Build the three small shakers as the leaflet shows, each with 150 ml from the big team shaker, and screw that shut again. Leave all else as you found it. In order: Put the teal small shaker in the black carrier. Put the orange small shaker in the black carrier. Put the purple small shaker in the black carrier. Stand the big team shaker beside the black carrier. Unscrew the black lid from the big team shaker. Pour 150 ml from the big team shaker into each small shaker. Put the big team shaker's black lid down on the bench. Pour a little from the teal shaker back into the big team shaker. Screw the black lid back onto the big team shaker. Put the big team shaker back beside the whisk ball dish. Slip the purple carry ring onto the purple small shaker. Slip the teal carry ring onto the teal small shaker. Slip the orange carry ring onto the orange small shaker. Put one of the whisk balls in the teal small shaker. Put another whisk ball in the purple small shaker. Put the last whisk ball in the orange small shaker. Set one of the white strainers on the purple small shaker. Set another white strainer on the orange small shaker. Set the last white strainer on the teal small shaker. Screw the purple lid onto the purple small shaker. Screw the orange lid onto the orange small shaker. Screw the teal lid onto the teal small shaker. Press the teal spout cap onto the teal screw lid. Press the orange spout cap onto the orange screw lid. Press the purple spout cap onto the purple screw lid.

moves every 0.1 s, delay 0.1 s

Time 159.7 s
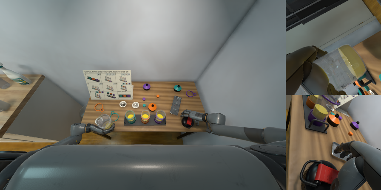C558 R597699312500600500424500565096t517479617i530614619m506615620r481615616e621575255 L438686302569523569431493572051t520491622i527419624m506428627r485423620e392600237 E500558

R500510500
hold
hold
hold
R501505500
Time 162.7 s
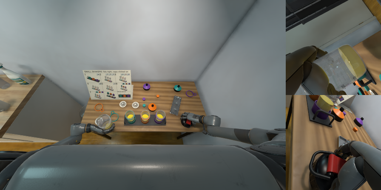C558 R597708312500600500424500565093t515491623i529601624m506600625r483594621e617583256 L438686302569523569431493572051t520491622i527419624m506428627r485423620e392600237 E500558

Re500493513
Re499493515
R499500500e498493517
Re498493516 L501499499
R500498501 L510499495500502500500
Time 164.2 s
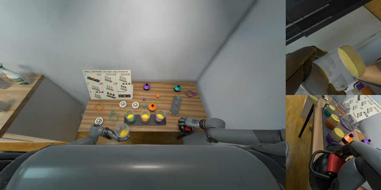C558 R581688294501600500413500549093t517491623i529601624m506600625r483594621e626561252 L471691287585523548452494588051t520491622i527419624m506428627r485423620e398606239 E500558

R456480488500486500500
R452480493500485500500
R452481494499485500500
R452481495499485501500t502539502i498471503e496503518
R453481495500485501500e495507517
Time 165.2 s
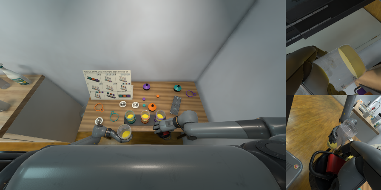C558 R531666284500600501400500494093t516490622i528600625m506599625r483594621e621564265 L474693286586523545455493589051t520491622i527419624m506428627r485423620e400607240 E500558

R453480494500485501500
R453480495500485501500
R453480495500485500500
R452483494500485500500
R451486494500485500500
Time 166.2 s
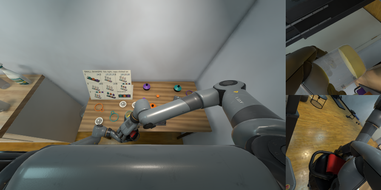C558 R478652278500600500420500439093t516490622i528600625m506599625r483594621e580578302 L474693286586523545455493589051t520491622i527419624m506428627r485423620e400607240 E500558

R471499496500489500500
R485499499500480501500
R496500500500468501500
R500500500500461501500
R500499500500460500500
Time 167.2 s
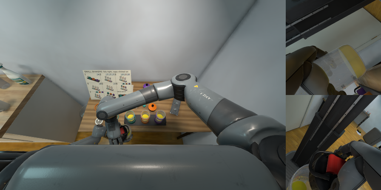C558 R465652276499600499523500403093t516490622i528600625m506599625r483594621e539576307 L474693286586523545455493589051t520491622i527419624m506428627r485423620e400607240 E500558

R501500500501475499500e484510489
R501500500501486500500t503538502i498471502
R501500501501495500500
hold
hold
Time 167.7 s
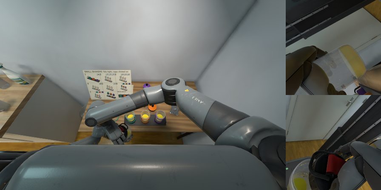C558 R465652276500600500558500419093t516490622i528599625m506599625r483594621e530578303 L474693286586523545455493589051t520491622i527419624m506428627r485423620e400607240 E500558

R506503505
R511505509
R512506510
R511508509
R507509505
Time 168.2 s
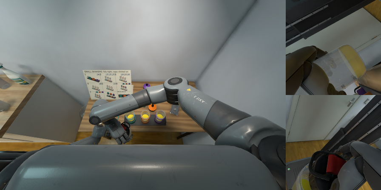C558 R468654280500600500558500419093t516490622i528599625m506599625r483594621e533578304 L474693286586523545455493589051t520491622i527419624m506428627r485423620e400607240 E500558

R503509502
R500506500
hold
hold
hold
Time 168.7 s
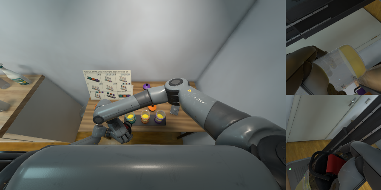C558 R470657281500600500558500419093t516490622i528599625m506599625r483594621e534579304 L474693286586523545455493589051t520491622i527419624m506428627r485423620e400607240 E500558

hold
hold
R500501500
R500503500
R501505500
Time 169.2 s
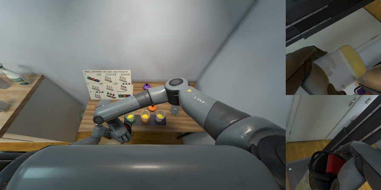C558 R470658281500600500558500419093t516490622i528599625m506599625r483594621e534579304 L474693286586523545455493589051t520491622i527419624m506428627r485423620e400607240 E500558

R501507500
R501508499
R501498499 L500498500
hold
hold
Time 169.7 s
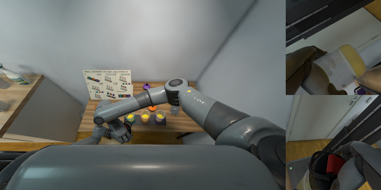C558 R470658281499600501558501419092t516490622i528599625m506599625r483594621e534579304 L474693286586522546455494589050t521491622i527419624m506428627r485424620e400607240 E500558

hold
hold
hold
hold
R500501501
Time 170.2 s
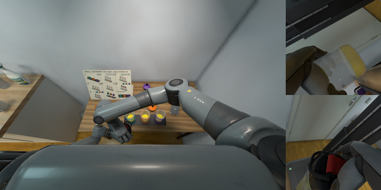C558 R470658281499600500558500419092t516490622i528599625m506599625r483594621e534579304 L474693286586523546455493589050t521491622i527419624m506428627r485424620e400607240 E500558

R499502500
R498501498 Lt498456489i498521497
R499501497
R502501497
R504502498
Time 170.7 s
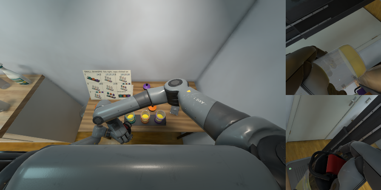C558 R469658281499600500558500419092t516490622i528599625m506598625r483594621e534580304 L474693286586523545455494589050t521490622i527419624m506428627r485424620e400607240 E500558

R504502499
R504501501
R503502503t504538503i498473502m499485500
R501502503i498473502m499484500
R499501503i498473502m499484500
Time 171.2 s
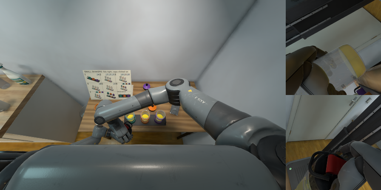C558 R471658281499600500558501419092t516490622i528599625m506599625r483594621e535580304 L474693286586523546455493589050t520490622i527419624m506428627r485423620e400607240 E500558

R498502502i498473502m499484500
R498502499i498473502m499484500
Rt505538503i498473502m499484500
R501501498i498473502m499485500
Ri498473502m499485500
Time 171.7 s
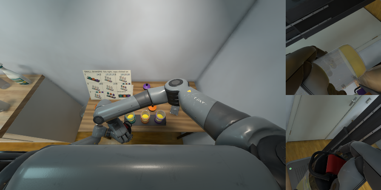C558 R470658281499600500558501419093t516489622i528599625m506598625r483594621e534580304 L474693286586523545455494589050t520490622i527419624m506428627r485424620e401607240 E500558

Ri498473502m499485500
Ri498473502m499485500
Ri498473502m499485500
Rt503538503i498473502m499485500
R501502500i498473502m499485500
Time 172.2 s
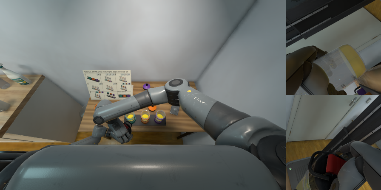C558 R470658281499600500558501419093t517489622i528599625m506598625r483594621e534580304 L474693286586523545455494589050t520490622i527419624m506428627r485424620e400607240 E500558

Ri498473502m499485500
R501501500i498473502m499485500
R500500499i498473502m499485500 Lt497456489
R500500499i498473502m499485500
R500499501i498473502m499485500
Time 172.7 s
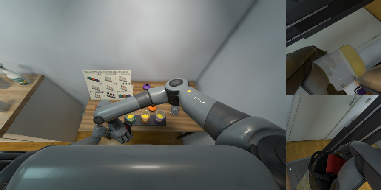C558 R470658281499600500558501419093t517489622i528599625m506598625r483594621e534580304 L474693286586523545455494589050t520490622i527419624m506428627r485424620e400607240 E500558

Ri498473502m499485500
Ri498473502m499485500
R502499500i498473502m499485500
Rt503537503i498473502m499485500
R500500499i498473502m499485500
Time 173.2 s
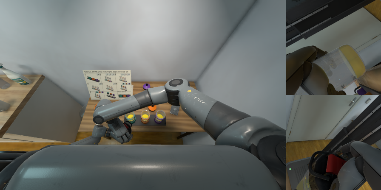C558 R470658281500600500558500419093t517489622i528599625m506598625r483594621e535579304 L474693286586523545455494589050t519490622i527419624m506428627r485423620e400607240 E500558

R500501499i498473502m499485500
R500501500i498473502m499485500 L500500500500500500500
R500501500i498473502m499485500 L500499500
Ri498473502m499485500
Ri498473502m499485500
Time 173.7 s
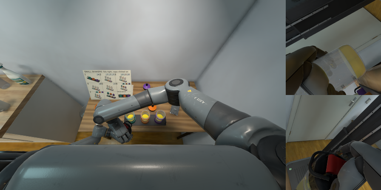C558 R470658281500600500558500419093t517489622i528599625m506598625r483594621e535580304 L474693286586523545455494589050t519490622i527419624m506428627r485423620e400607240 E500558

R501501499i498473502m499485500
R501500499i498473502m499485500 Lt500456489m500528490
R501500498i498473502m499485500
R500500498i498473502m499485500
R499499499i498473502m499485500
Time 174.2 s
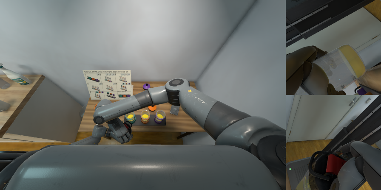C558 R470658281499600500558501419093t517489622i528598625m506598625r483594621e535580304 L474693286586523545455494589050t519490622i527419624m506428627r485423620e400607240 E500558

R499499499i499473502m499485500
R499500499t502537503i499473502m499485500 L500500500
R500501499i499473502m499485500
Ri499473502m499485500
R500501500i499473502m499485500
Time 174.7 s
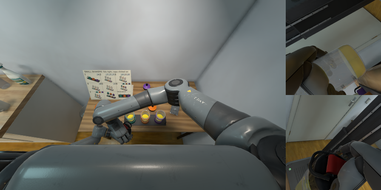C558 R470658280500600500558500419093t517489622i528598625m506598625r483594621e534580304 L474693286586523546455493589050t519490622i527419624m506428627r485423620e400607240 E500558

R501502500i499473502m499485500
R501501500i499473502m499485500
R500501501i499473502m499485500
Ri499473502m499485500
R500499500i499473502m498485500
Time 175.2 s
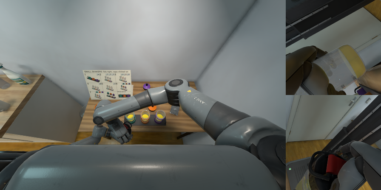C558 R470658281499600500558500419093t516489622i528598625m506598625r483594621e534580304 L474693286586523545455494589050t519490622i527419624m506428627r485423620e400607240 E500558

R499499500i499473502m498485500
Ri499473502m498485500
R500498501i499473502m498485500
R500499501i499473502m498485500
R500501501i499473502m498484500
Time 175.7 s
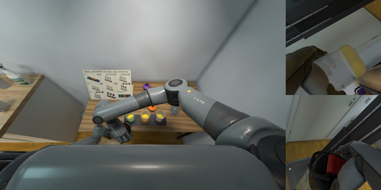C558 R469657281500600500558500419093t516489622i528599625m506598625r483594621e534580304 L474693286586523545455494589050t519490622i527419624m506428627r485423620e400607240 E500558

R500502500i499473502m498484500
R500502500i499473502m498485500
Ri499473502m498485500
R500502500i499473502m498485500
Ri499473502m498485500
